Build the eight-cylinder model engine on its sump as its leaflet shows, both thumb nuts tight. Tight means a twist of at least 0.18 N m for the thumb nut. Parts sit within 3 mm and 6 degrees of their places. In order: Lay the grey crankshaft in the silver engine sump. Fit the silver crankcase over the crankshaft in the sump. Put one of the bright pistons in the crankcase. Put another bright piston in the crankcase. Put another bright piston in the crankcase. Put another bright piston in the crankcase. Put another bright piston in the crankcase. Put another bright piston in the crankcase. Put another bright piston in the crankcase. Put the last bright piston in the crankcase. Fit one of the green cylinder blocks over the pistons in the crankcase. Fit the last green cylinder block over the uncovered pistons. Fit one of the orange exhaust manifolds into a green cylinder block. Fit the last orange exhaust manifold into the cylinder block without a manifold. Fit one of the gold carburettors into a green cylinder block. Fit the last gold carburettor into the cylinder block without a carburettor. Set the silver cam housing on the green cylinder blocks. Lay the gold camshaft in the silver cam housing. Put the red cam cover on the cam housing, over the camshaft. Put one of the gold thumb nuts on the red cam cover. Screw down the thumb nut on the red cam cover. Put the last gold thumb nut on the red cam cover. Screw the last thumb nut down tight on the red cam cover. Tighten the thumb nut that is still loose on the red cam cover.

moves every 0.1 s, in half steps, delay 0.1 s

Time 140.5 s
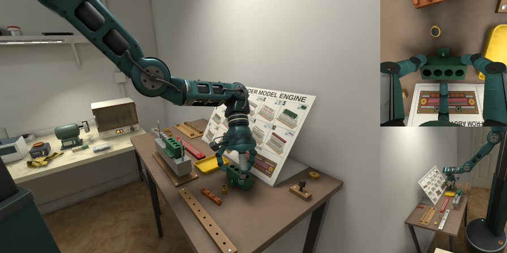C522 R530590368500600500502500600072t500456652i539523653m462522652e472511363

hold
hold
Rt500505500i495497500m505497500
Rt500511500i490494500m510495500
Rt500512500i489494500m510494500
Rt500512500i489494500m510494500
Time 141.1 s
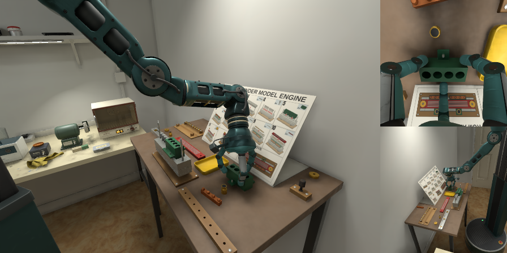C522 R530591368500600500502500600063t500460652i535520653m466520652e472511363

Rt500500499i498499500m501499500
Rt500501499i496498498m503498499
Rt500504498i493496496m508495496
Rt500508498i490494496m511494496
hold
